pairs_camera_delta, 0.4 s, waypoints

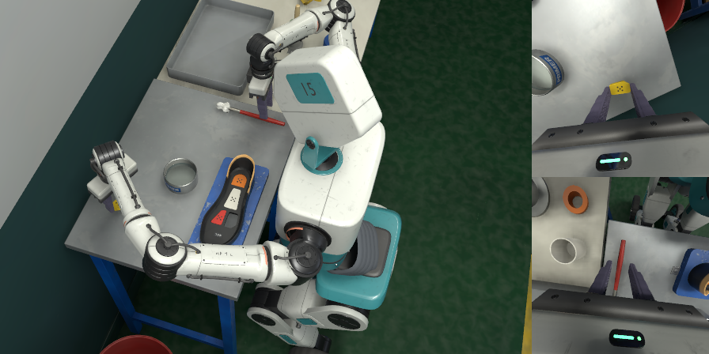R 0 -206 1848, 5 54 84, -29 81 -50, 40. L -408 66 1680, -13 45 88, -64 64 -42, 46. Base. Camera 1530, 3 -52 -85

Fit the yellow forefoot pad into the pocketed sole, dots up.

R: position x=+0 y=+0 z=+0 | L: position x=+150 y=+8 z=-19 rotation rx=+0.5 ry=-5.8 rz=-10.4 grip=-12 | base forward=+0 left=+0 turn_left=+0.0
